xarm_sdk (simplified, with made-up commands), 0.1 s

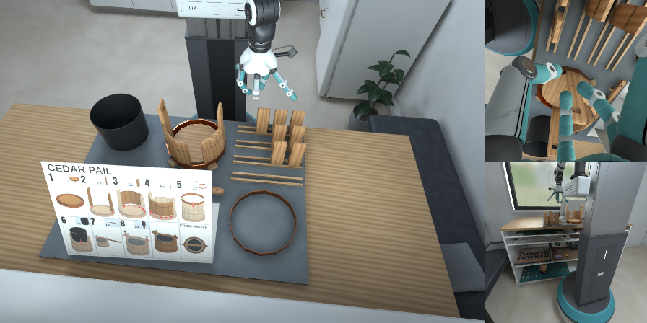R 473 178 1080, 1 -1 -100, 77 -63 1, 28, tips 0 -22 146, 113 -37 129, 13 18 147, -13 17 146, -108 -35 134. Base. Camera 1164 150 1704, -56 -1 -83, -3 100 2
arm.set_servo_cartesian([473.3, 178.4, 1079.9, 179.5, 0.0, 50.7])
arm.set_gripper_position(152)
arm.move_thumb(0.0, -22.4, 146.3)
arm.move_index(113.3, -36.8, 128.7)
arm.move_middle(13.3, 18.1, 147.0)
arm.move_ring(-13.0, 17.3, 146.4)
arm.move_little(-107.9, -34.7, 133.7)
base.move(0.0, 0.0, 0.0)

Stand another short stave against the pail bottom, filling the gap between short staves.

arm.set_servo_cartesian([456.1, 201.0, 1040.5, 180.0, -0.1, 70.9])
arm.set_gripper_position(154)
arm.move_thumb(0.0, -22.7, 146.6)
arm.move_index(113.9, -37.0, 127.9)
arm.move_middle(13.1, 17.6, 146.6)
arm.move_ring(-12.5, 16.8, 146.1)
arm.move_little(-111.5, -35.9, 130.2)
